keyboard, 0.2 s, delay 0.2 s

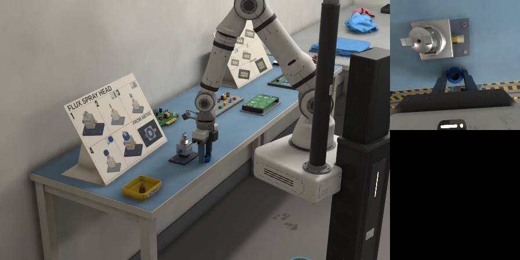R 34 903 1910, 0 100 0, 53 0 85, 38. Camera 918, 0 38 92, 100 0 0

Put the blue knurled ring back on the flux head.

> a4 r36 w2 q1 x38
